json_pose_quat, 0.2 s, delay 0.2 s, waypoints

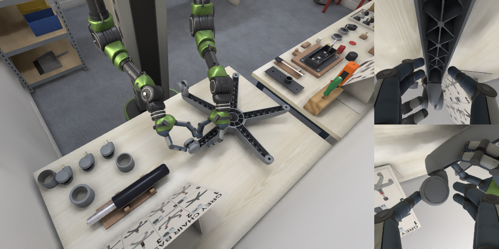R 612 -76 125, 74 55 -38, -48 83 28, 53, tips 0 -34 144, 12 37 147, -12 37 147. L 609 8 77, 18 -59 -79, 96 29 0, 40, tips 0 28 145, 12 -29 147, -12 -28 147. Base. Camera 967 -295 855, -49 28 -83, 44 90 4
{"right": {"position": [0.612, -0.076, 0.125], "rotation": [0.494, -0.138, 0.821, 0.253], "gripper": 0.053, "thumb": [0.000, -0.034, 0.144], "index": [0.012, 0.037, 0.147], "middle": [-0.012, 0.037, 0.147]}, "left": {"position": [0.609, 0.008, 0.077], "rotation": [0.261, 0.562, 0.761, -0.192], "gripper": 0.040, "thumb": [0.000, 0.028, 0.145], "index": [0.012, -0.029, 0.147], "middle": [-0.012, -0.028, 0.147]}, "base": [0.000, 0.000, 0.000]}

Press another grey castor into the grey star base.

{"right": {"position": [0.563, -0.148, 0.155], "rotation": [0.408, -0.122, 0.892, 0.151], "gripper": 0.090, "thumb": [0.000, -0.055, 0.145], "index": [0.012, 0.054, 0.147], "middle": [-0.012, 0.054, 0.147]}, "left": {"position": [0.638, 0.035, 0.127], "rotation": [0.280, 0.479, 0.816, -0.163], "gripper": 0.080, "thumb": [0.000, 0.048, 0.145], "index": [0.012, -0.049, 0.146], "middle": [-0.012, -0.048, 0.147]}, "base": [0.000, -0.001, 0.000]}
